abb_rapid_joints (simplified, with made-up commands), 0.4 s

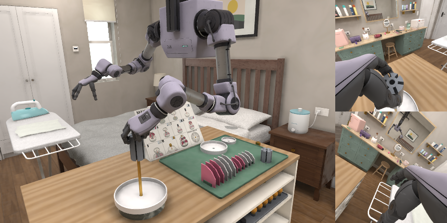R joints -23 54 126 19 -51 44, 438 -412 345, 19 2 -98, 98 -7 19, 96, tips 15 -12 123, 26 105 124, 5 106 125, -16 106 122, -40 102 103. L joints 0 13 117 41 -79 9, 458 201 289, -10 -48 -87, -98 19 0, 49, tips 15 -15 124, 23 -78 125, 5 -79 126, -12 -43 55, -28 -40 51. Torso joints 679. Base. Camera 839 913 603, -58 -77 -26, -80 60 -4
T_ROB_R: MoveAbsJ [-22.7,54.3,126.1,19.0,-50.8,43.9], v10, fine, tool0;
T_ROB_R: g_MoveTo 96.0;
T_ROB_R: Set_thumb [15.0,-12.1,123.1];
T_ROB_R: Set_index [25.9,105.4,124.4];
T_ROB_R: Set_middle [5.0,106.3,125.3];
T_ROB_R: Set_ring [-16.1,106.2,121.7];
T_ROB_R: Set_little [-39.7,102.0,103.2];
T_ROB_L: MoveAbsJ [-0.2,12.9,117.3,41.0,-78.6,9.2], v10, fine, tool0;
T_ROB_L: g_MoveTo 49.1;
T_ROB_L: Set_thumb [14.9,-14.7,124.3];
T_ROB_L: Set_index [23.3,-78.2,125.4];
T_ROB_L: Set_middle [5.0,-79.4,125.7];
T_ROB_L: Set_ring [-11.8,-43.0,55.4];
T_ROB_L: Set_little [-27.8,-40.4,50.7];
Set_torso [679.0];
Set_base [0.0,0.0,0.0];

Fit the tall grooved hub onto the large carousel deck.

T_ROB_R: MoveAbsJ [-22.7,54.3,126.1,19.0,-50.8,43.8], v10, fine, tool0;
T_ROB_L: MoveAbsJ [-1.6,11.2,110.1,41.0,-72.4,2.7], v150, fine, tool0;
T_ROB_L: g_MoveTo 34.5;
T_ROB_L: Set_thumb [15.6,-32.6,121.3];
T_ROB_L: Set_index [22.4,-68.9,124.2];
T_ROB_L: Set_middle [5.0,-70.2,124.3];
T_ROB_L: Set_ring [-11.6,-42.5,55.8];
T_ROB_L: Set_little [-27.5,-40.0,51.1];
Set_base [-0.1,0.0,0.0];
